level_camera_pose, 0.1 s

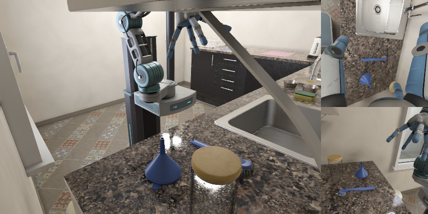R 149 104 811, 38 87 -31, -4 -32 -95, 159, tips 0 -90 159, 123 0 139, 0 89 159, -123 0 139. Camera 450, -1 40 92, 100 3 0
R537526453538587469496468405159t500500500i500500500m500500500r500500500

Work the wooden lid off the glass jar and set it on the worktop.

R542526441539585464483469407140t500510503i498500502m500484504r502500502
